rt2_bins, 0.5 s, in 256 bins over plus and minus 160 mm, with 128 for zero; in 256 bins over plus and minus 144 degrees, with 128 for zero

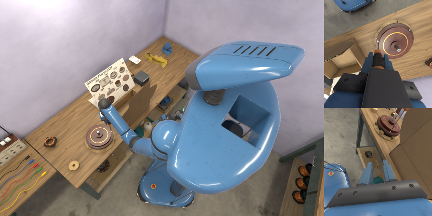R 319 -89 128, 55 63 -55, 81 -26 52, 30. L 564 140 228, 1 0 -100, 50 87 1, 30. Base. Camera -8 502 1380, 25 -51 -83, -80 -58 11

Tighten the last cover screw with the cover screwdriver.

0 128 128 128 128 128 128 173 126 127 127 128 128 132 255 128 128 128
